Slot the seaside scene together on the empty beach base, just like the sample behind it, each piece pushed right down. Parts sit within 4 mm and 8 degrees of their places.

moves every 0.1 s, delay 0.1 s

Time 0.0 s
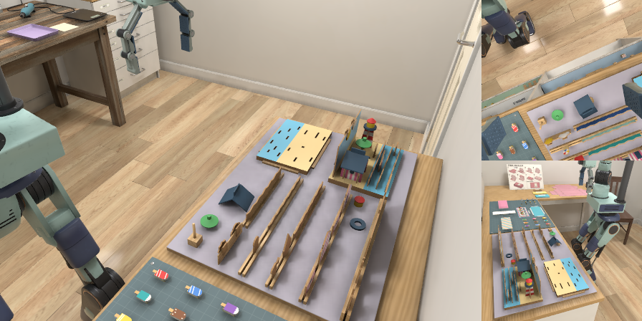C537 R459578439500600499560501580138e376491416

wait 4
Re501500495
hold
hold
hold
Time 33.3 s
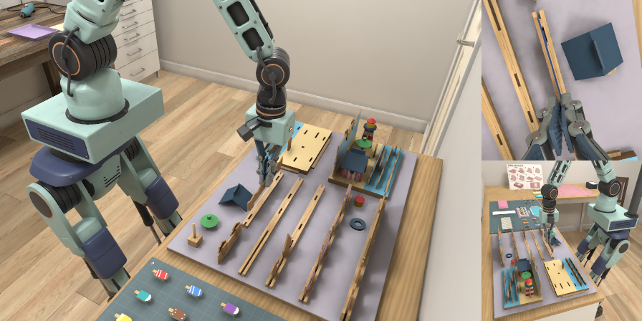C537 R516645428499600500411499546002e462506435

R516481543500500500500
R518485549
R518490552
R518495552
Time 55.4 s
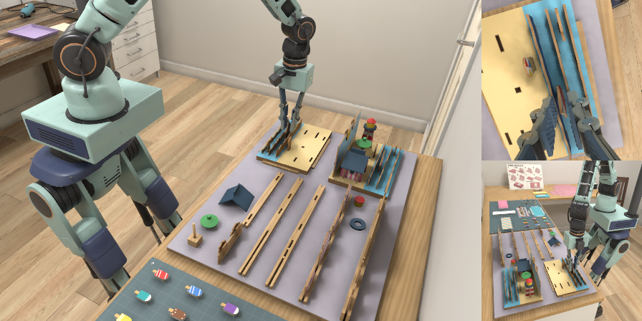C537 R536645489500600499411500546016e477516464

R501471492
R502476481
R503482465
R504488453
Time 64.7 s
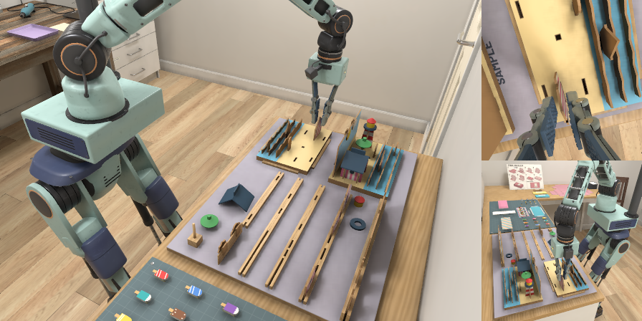C537 R559641493499600499411500546016e487529467

R502469480
R503471464
R503478452
R504487447
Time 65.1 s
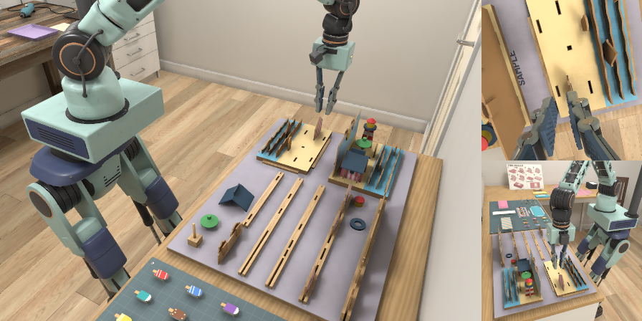C537 R559628484500600499411500546016e483522462

R504494445
R504496445
R504498445
R504500445
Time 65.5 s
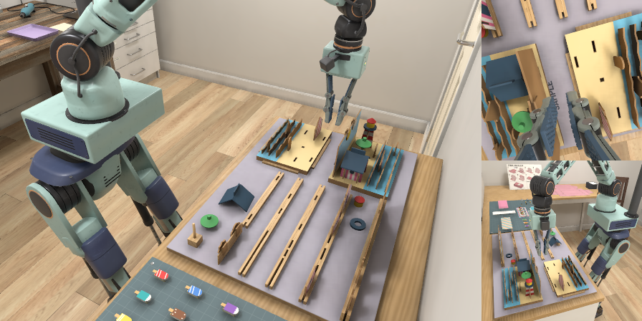C537 R561624460499600500411500546016e481520450

R504503444
R504505444
R504510446
R503518448
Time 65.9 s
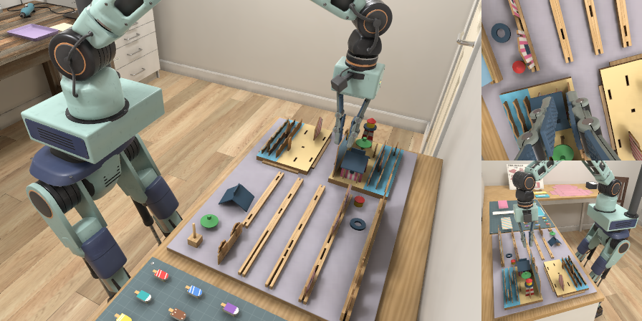C537 R562625436499600500411499546016e482522440

R503525458
R502528474
R501528488
R500527496
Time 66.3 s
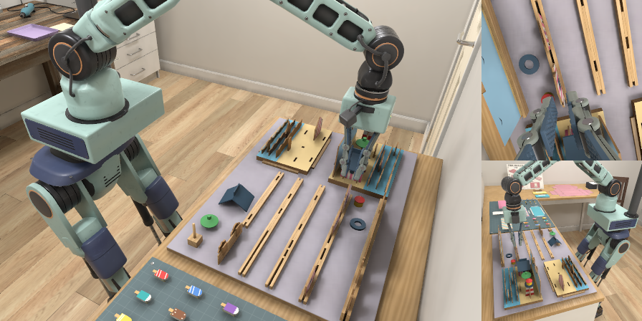C537 R563634419499600500411499546016e485530431

R499522499
R500516500
R500509500
hold
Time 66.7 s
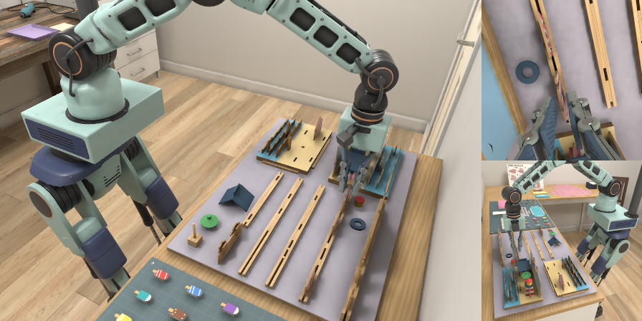C537 R563644417499600500411499546016e487534430

hold
hold
R501500501500500499484
hold
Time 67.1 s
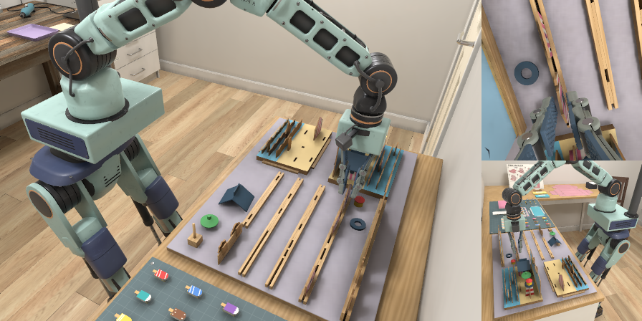C537 R563645417499600499411499546016e487534430

R500500500500500500500
hold
hold
R500500500
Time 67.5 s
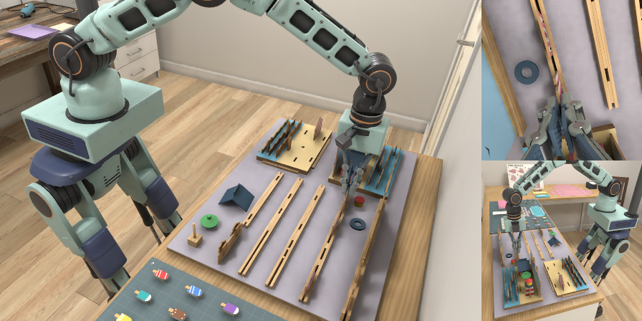C537 R563645417499600499411500546002e487534430

R500494500
R500484500
R500471502
R500461504
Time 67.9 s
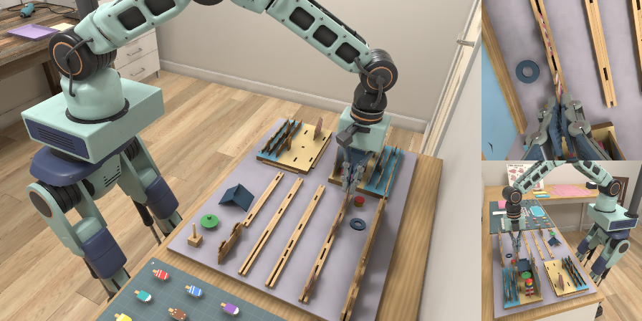C537 R563642417499600499411500546002e486533430

R499456512
R497454522
R495458532
R493464541
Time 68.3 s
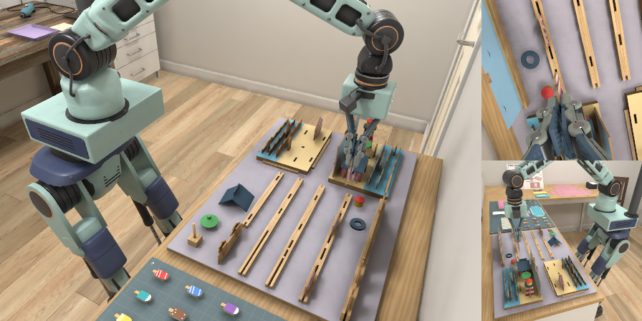C537 R563624422500600499411500546002e481524434

R492474547
R492483550
R491493549
R492501550
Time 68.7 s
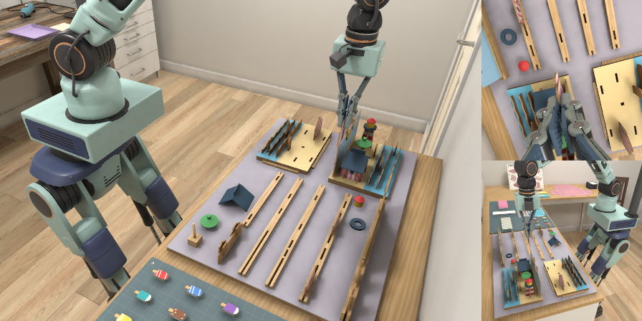C537 R560612442500600499411500546002e476515443

R492507549e498496523
R492512549
R491516550501500500500
R491518549
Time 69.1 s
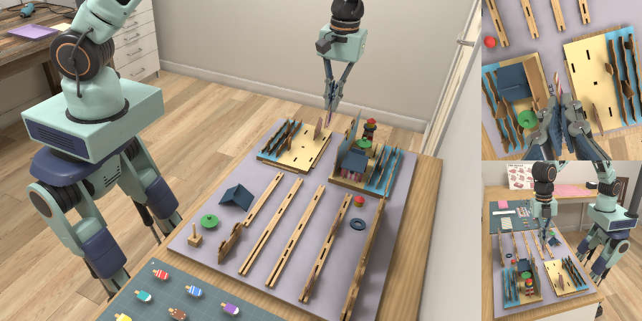C537 R556614463500600499411500546002e475513452

R491520549
R492521548
R493523543
R494525535
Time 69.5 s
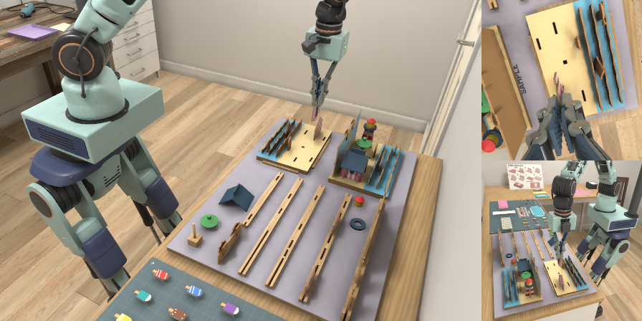C537 R553622485500600499411500546002e477516461

R495526525
R497526515
R499523507
R500520502
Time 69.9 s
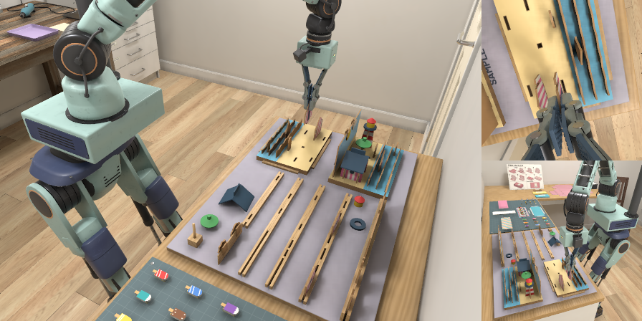C537 R551634496500600499411500546002e481520467

R500514500
R500508499
R500504499
hold
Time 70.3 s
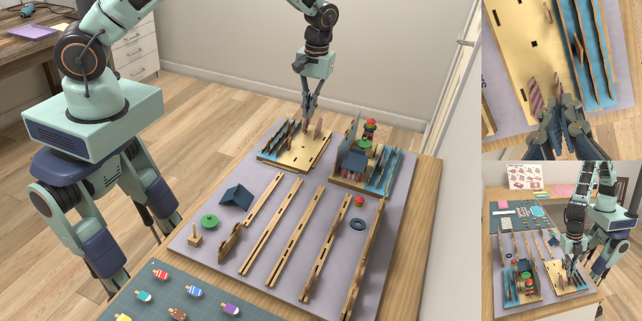C537 R551640497500600500411500546002e483523468

hold
hold
R500500500
R501502500
R501503500500500501500
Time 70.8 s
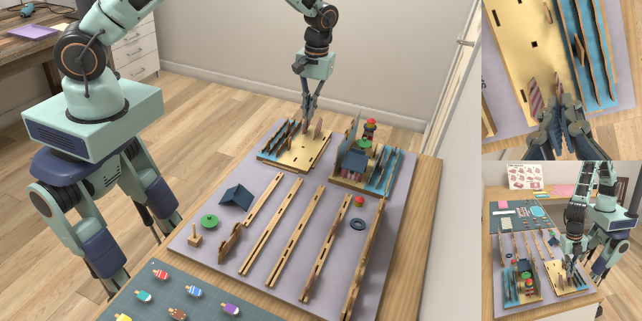C537 R551641497500600500411500546002e483523468

R500505500
R500506500
R499507500
R500506500
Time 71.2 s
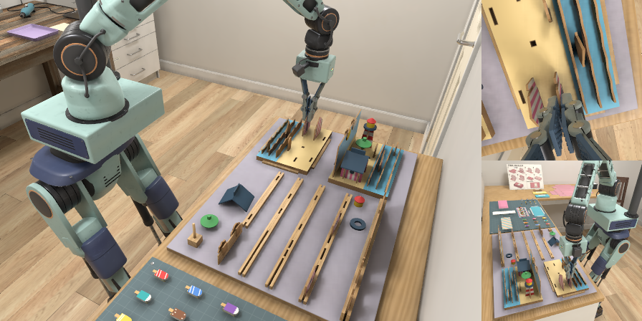C537 R551643497499600500411499546002e484525468

R500505500
R500505499
R500504499
R500503499
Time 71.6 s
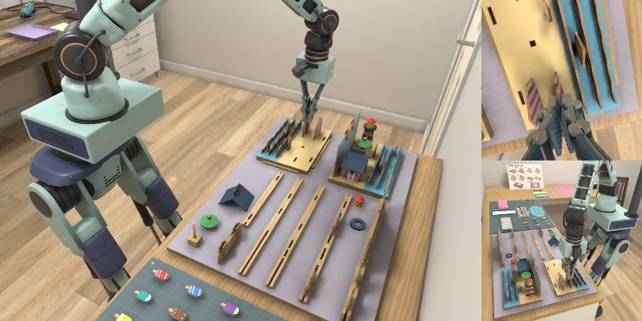C537 R551643497499600500411499546002e484525468

hold
hold
R500500500
R500498499
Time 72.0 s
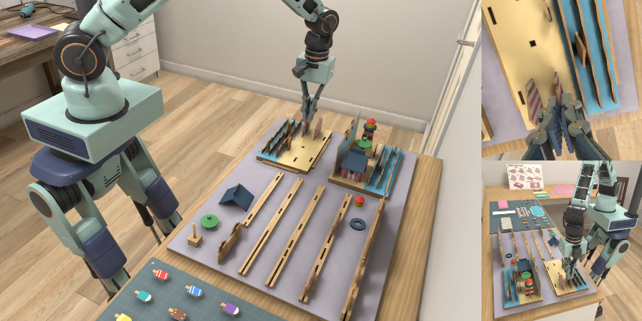C537 R551643497499600500411499546002e484525468

R500497499
hold
R499499500
hold
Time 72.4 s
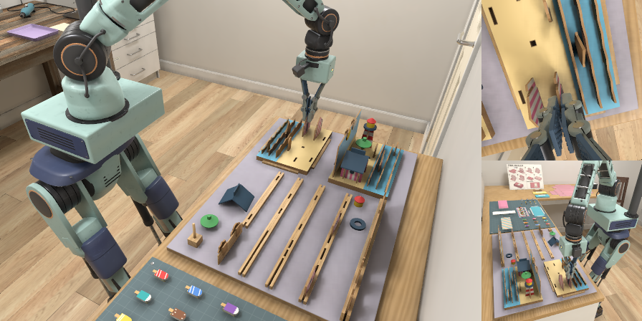C537 R551643497499600500411499546002e484525468

hold
hold
hold
R499501499
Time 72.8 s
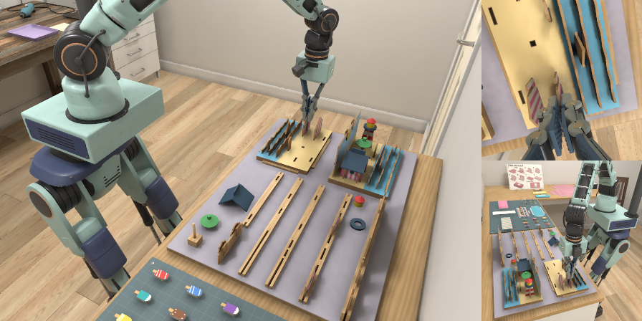C537 R551643497499600500411499546002e484525468

R499503499
R499505499
R500506499
R500505499
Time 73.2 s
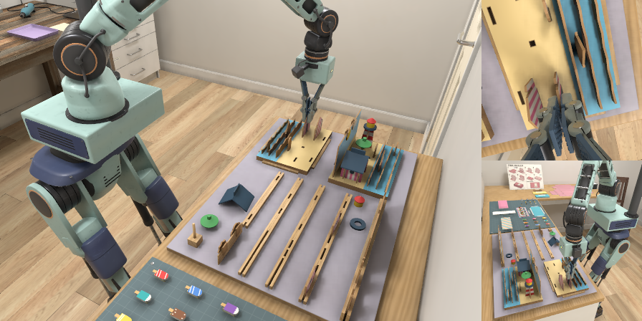C537 R551643497499600500411499546002e484525468

R499504499
R499503499
hold
hold
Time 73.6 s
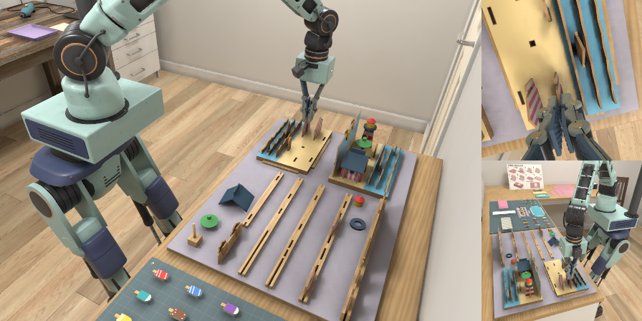C537 R551643497499600500411500546002e484525468

R500500499
R500498499
R499497499
R499497500500500501500
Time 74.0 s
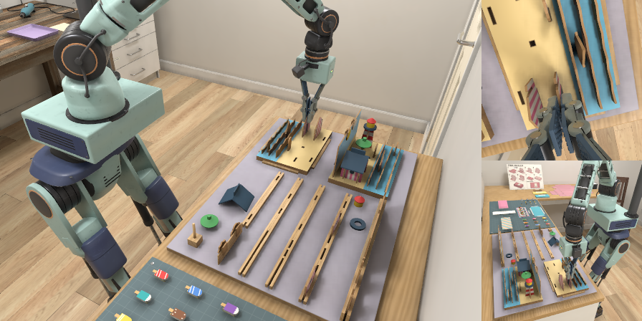C537 R551643497499600500411499546002e484525468

hold
hold
hold
hold
hold
